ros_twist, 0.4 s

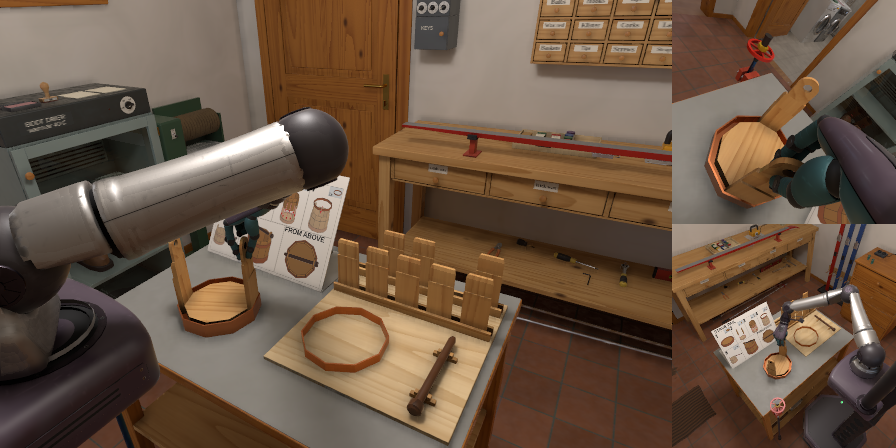R 519 140 169, -5 1 -100, -38 93 3, 2, tips 16 38 125, 24 54 126, 6 56 125, -10 43 56, -22 42 51. Base. Camera -75 -509 669, 74 49 -46, 54 -84 -3

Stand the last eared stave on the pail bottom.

twist: {linear: {x: 0.000, y: 0.000, z: 0.009}, angular: {x: 0.00, y: 0.00, z: 0.00}}
gripper: {position: 0.005}
thumb: {thumb_x: -0.007, thumb_y: -0.029, thumb_z: 0.007}
index: {index_x: 0.003, index_y: 0.018, index_z: 0.005}
middle: {middle_x: 0.000, middle_y: 0.016, middle_z: 0.005}
ring: {ring_x: 0.000, ring_y: 0.000, ring_z: 0.000}
little: {little_x: 0.000, little_y: 0.000, little_z: 0.000}
cmd_vel: {linear: {x: 0.000, y: 0.000}, angular: {z: 0.000}}
